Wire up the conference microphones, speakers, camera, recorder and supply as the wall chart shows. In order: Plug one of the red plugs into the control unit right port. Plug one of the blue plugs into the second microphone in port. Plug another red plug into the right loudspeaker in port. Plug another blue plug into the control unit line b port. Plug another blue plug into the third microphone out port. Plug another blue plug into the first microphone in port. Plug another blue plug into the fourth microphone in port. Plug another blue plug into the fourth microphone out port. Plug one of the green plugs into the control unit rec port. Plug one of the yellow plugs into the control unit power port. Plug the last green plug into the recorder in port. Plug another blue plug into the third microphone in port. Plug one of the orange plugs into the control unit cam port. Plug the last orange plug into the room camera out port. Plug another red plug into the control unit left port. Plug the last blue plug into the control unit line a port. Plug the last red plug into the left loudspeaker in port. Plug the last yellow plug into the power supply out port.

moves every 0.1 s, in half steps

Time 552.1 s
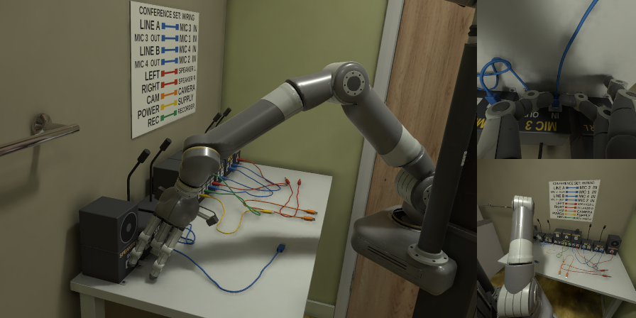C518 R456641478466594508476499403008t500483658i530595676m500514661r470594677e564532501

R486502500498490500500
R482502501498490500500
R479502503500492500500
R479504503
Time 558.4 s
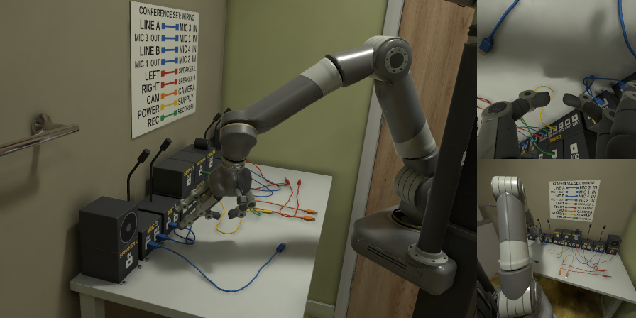C518 R498629502494596528403501477021t500477658i530623658m500521660r470625657e586516499

R569498555498562500500
R568498557498562500500
R571498555498562498500
R571498555498562500500
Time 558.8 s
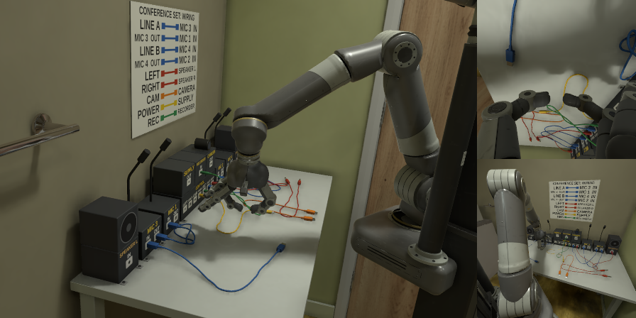C518 R514628514507596526403500525021t500477658i530623658m500521660r470625657e593512502

R571496555498562500500
R571496555498562500500
R571498555500562500500
R571498555500562500500
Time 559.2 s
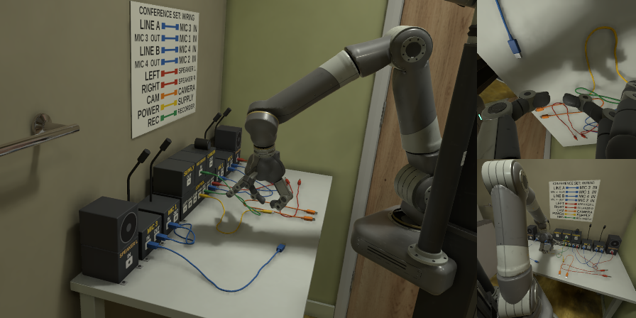C518 R530628526517597519426499567021t500477658i530623658m500521660r470625657e601509506

R571496555498562500500
R571498555498562502500
R571498553500560502500
R569498553500560500500
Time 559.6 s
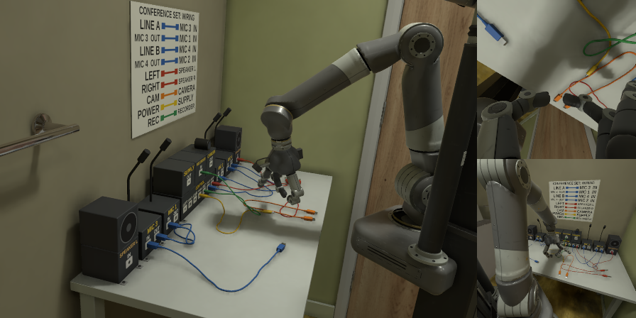C518 R546627538522597508466499594021t500477658i530623658m500521660r470625657e610506510

R565500550500558500500
R562504548502554500500
R553508538502544500500
R540514530500534500500
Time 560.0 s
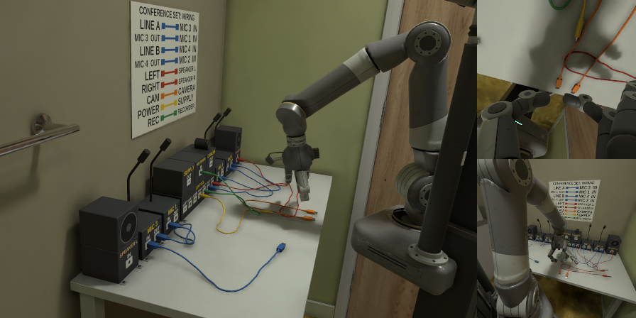C518 R559628547522597500504499600021t500477658i530623658m500521660r470625657e617505513

R525516520500522500500
R514514512502512500500
R507510505502506500500
R502506502
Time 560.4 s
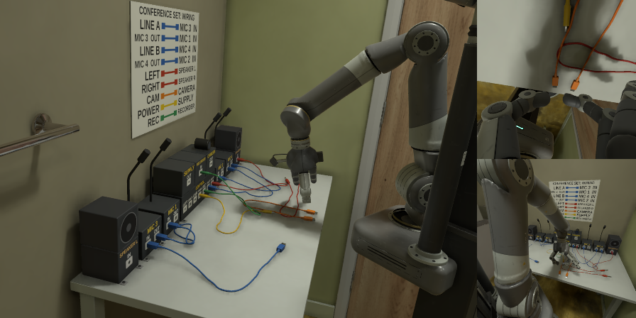C518 R562631550522598498514499599021t500477658i530623658m500521660r470625657e617505514

R500502500
hold
hold
hold
R500504500
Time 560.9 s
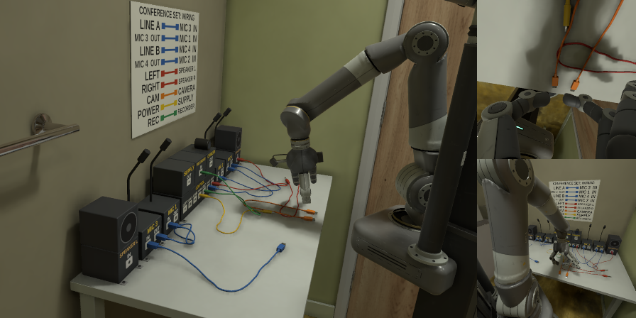C518 R562631550522598498513499599021t500477658i530623658m500521660r470625657e617505514

R500508500
R500518500
R498528500500498500500
R498538500e464508495
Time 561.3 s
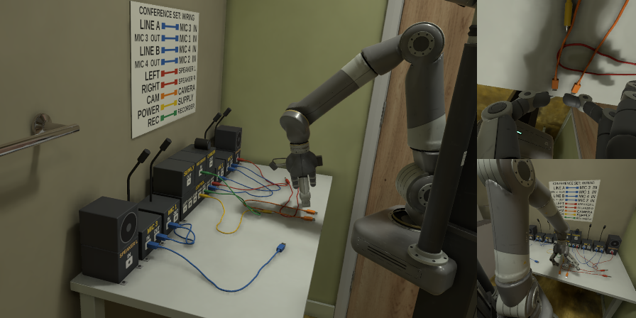C518 R562635550522597498513499599021t500477658i530623658m500521660r470625657e614505514

R498544500500498498500e460510494
R498542498e464510499
R500538500
R502532500
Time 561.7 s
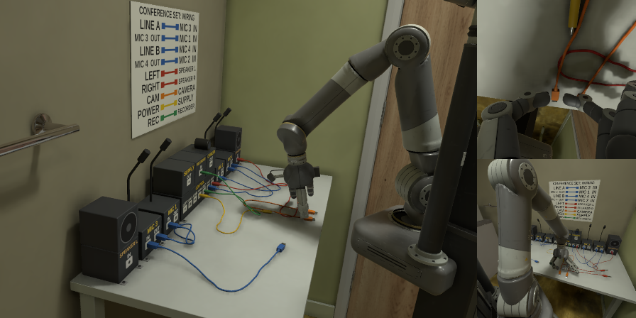C518 R561645549524597499512499599021t500477658i530623658m500521660r470625657e605508514

R502524500
R500516500
R500512500
R500508500
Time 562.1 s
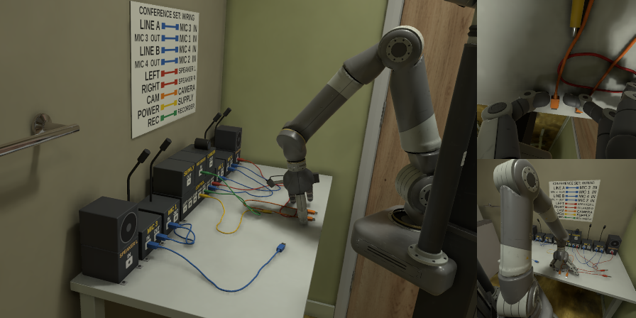C518 R561649549523597499512498599021t500477658i530624658m500521660r470625657e601509514

Ri500499501
R500504500
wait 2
Rt500504501i500501499m500495500
hold
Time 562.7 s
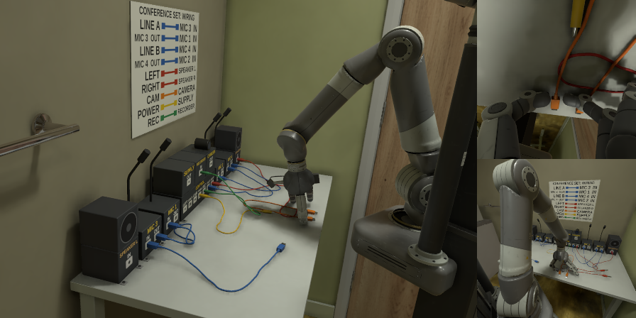C518 R561649549523597499512498599019t500478657i530624657m500520660r470625657e602509514

hold
Rt500503501m500496501
Rt500498500m500500501
Rt500500499i500499501m500496498r500498502
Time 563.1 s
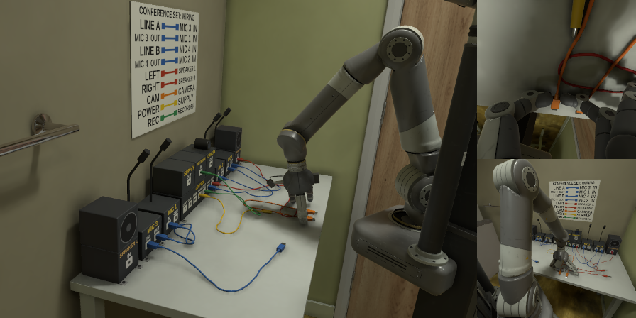C518 R561649549523597499512498599012t500481657i530624657m500516660r470625657e602509514

Rt500502498i500495504m500493496r500494505
Rt500505498i500491507m500491495r500493506
Rr500492506
Rt500506498i500493506m500492497r500492506
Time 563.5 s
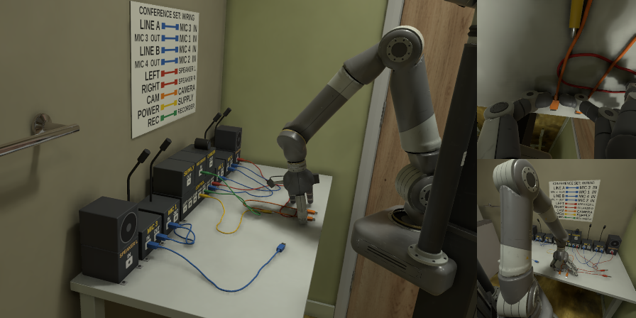C518 R561649550523597500512497599010t500481657i530623658m500514659r470617663e601509514

Ri500492506r500492506
Rm500491496r500492505
Rt500506498r500492505
Rm500490495r500492505
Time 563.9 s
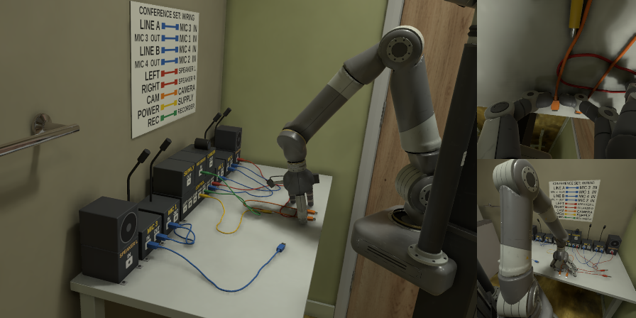C518 R561649550523597500512497599009t500482657i530622659m500514659r470608670e602509514

Rr500492505
Ri500492506r500492505
hold
R500502498
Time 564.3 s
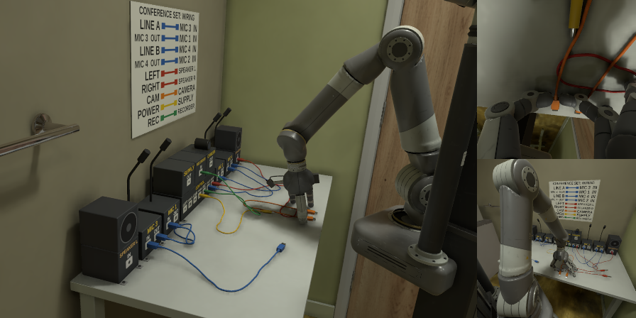C518 R561649550523597500512497599009t500482657i530621660m500514660r470603673e602509514

R500496498
R502492498
R502484498500494500500t500506497i500492506
R500476498506486499500t500505497i500492506m500492496
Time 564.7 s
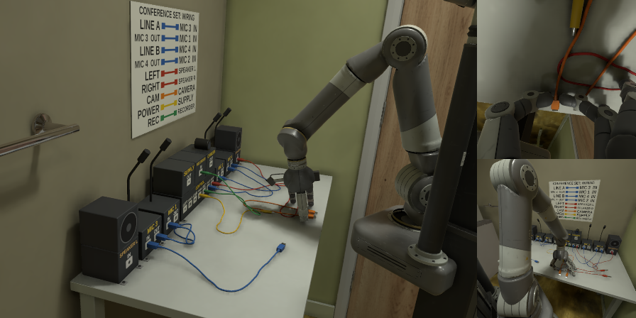C518 R561646550523597502509496600009t500482657i530614665m500514660r470599675e604508514

R500468498510478499500t500503499i500492505m500495498r500499500
R500466500516472500500i500492505m500496498r500500499
R500470500516474500500i500492505r500501499
R498482500512482500500t500503498i500493504m500495497r500499500
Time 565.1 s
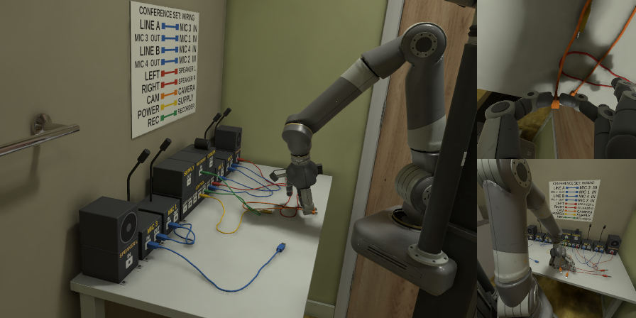C518 R561639550521596517490485598009t500482658i530605671m500514660r470599674e613505512

R498492500506490499500i500494504m500496498r500499500
R500498500i500495503r500500499
Rt500502499r500502499
Ri500499501
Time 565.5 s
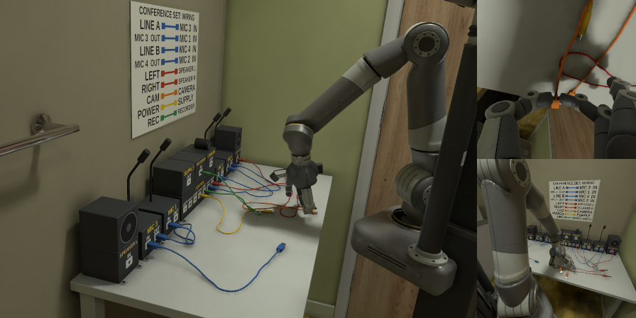C518 R561639550521596519487484598009t500482658i530600674m500514660r470599674e615505511

hold
Rt500504498m500493497
R500500500500496500500t500505497i500498501m500491495r500498501
R500498500500488500500r500497502
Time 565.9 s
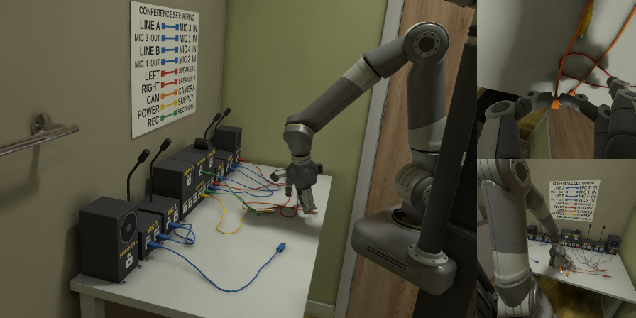C518 R561639550520596519485484597009t500482658i530600674m500514660r470599674e615505511

R500498500500478500500t500506497i500497501m500490495r500496502
R498496502500464500500i500497501
R496496501500450500500t500507497i500497501m500489495r500497501
R497496504500440500500t500508495i500498501m500487493
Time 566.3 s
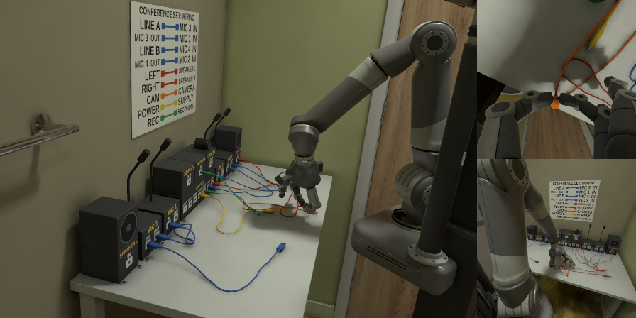C518 R560638550513596525455484588008t500482658i530596676m500514660r470595676e619504512

R495496503500432500500t500510495m500485492
R493496503500426500500t500511494m500483490
R493496505500424500500t500512493i500499500m500481489
R491496507500424502500t500513492m500479487
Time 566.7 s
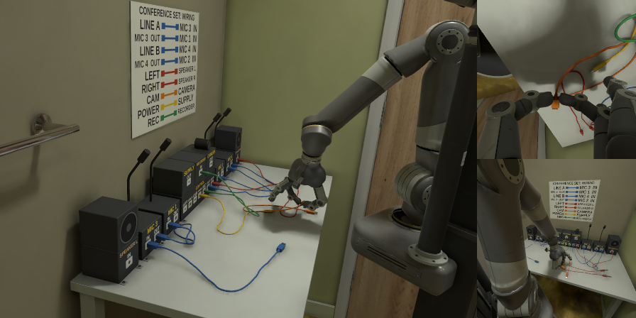C518 R558638551498596528414484549008t500483658i530595676m500514661r470595676e628504512

R489498508500424502500
R489498506500428500500
R487498506500432500500
R487500506500434500500e518500515
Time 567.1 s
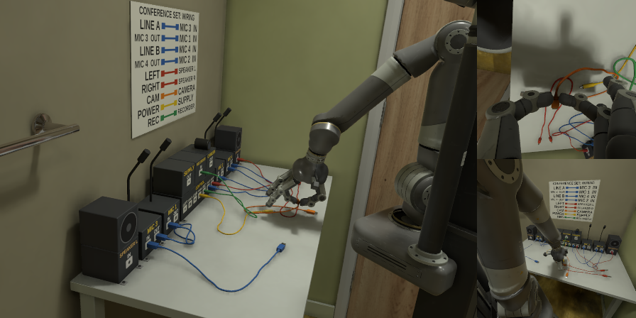C518 R555637553483596522401484496008t500483658i530594676m500514661r470595676e635504514

R485500504500440500500
R482498501500444500500
R476496498500446500500
R467498493500448500500
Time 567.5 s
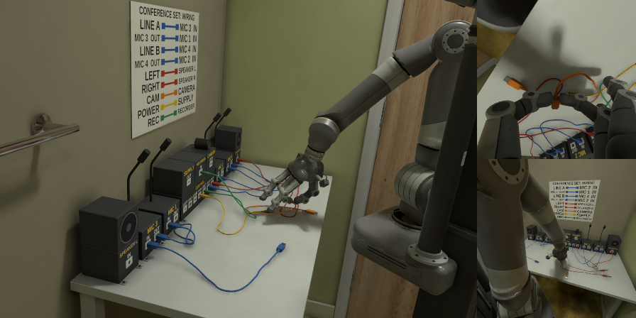C518 R550637552475596513412484455008t500483658i530594676m500514661r470595676e636504517

R456498485502452500500
R441496477502456500500
R428494469500462500500
R418494464500468500500
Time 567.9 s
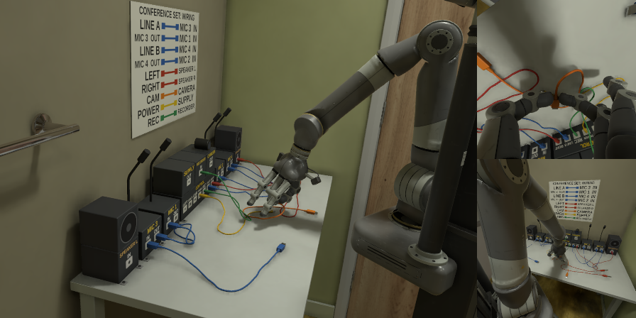C518 R536636547473596505431484429008t500483658i530594676m500514661r470595676e624504513

R415494463500472502500
R414496469500474502500
R414498481500474502500e422518468
R412500495500474502500
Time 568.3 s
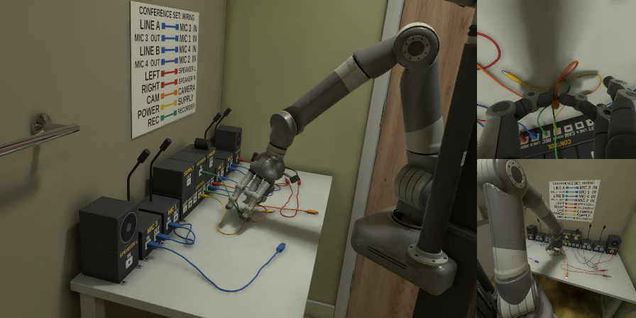C518 R516635541472596500447485417008t500483658i530594676m500514661r470595676e607507506

R412502509502472502500
R415506526502474502500
R416508534502476500500
R420512537504478501500
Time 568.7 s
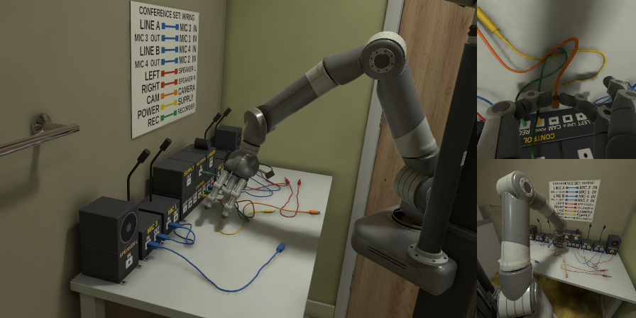C518 R497637546473596496464486408008t500483658i530594676m500514661r470595676e588514506

R428514534506484501500
R441516530506490499500e443538502
R452516521508494499500
R468514513508498499500t500510495i500498501m500484491r500498501
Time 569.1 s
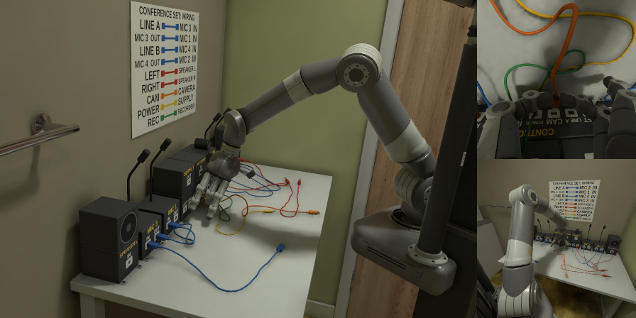C518 R484641552475597499471492405008t500483658i530594676m500514661r470595676e575523507

R481510507506500501500t500508496m500487493
R489506504t500507496i500499501m500489494r500499501
R496506501502500500500t500507496
Ri500501500m500488494r500501500
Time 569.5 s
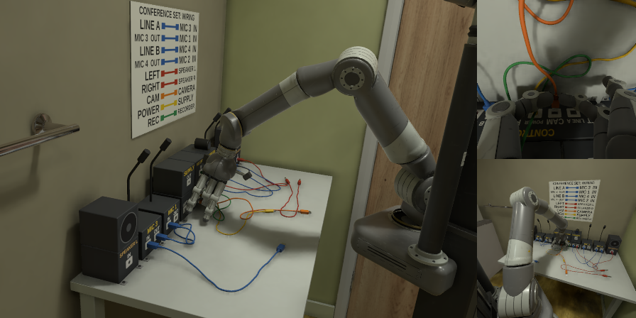C518 R483642553475597501471494405008t500482658i530594677m500514661r470594677e572525507

Rt500509495m500486492r500501499
Rt500510494m500484491
Rt500512493m500482489
Rt500513493m500480488
Rt500514492m500478487
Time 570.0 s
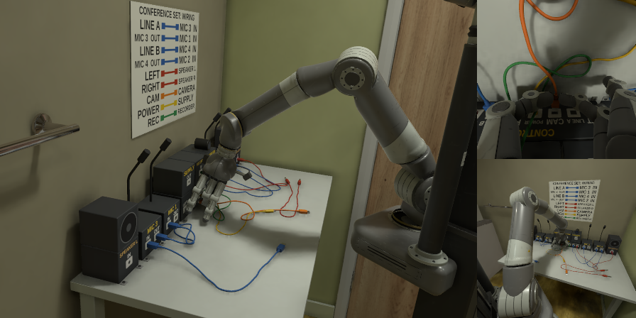C518 R483642553475597502471494405008t500483658i530594677m500514661r470594676e572525506

hold
Rm500478486
Rt500515491
R498500500502500502500
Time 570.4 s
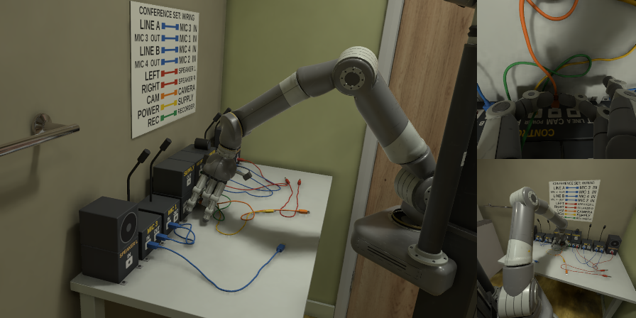C518 R482642553474597502471494405008t500483659i530594677m500514661r470594676e572525506

R498498502505500507500
R496498501509500509500
R496498501510500512500
R495500503509498509500t500514492m500478487
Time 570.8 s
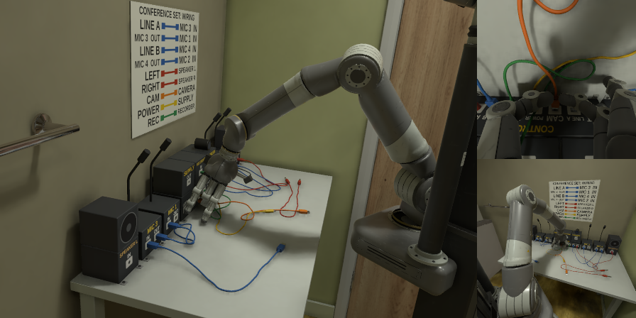C518 R481642553467594508471498404008t500483659i530594677m500514661r470594676e575523505

R493498503t500513492m500480488r500499501
R491500503502496500500t500509495i500498500m500486492r500498501
R493500503500496500500t500508496i500499500m500488494
R495500503t500509495m500486492r500499500
